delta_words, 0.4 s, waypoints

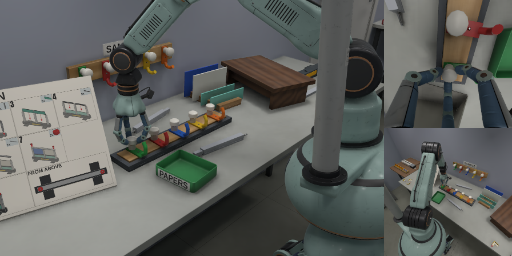R -162 594 1045, 1 100 0, 39 0 -92, 27, tips 0 -20 147, 22 11 146, -17 10 146. Base. Camera 662, 2 47 88, 100 -4 0

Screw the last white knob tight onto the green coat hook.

R right 0 cw 56 close 17t500515492i479489489m518489490 B499500500
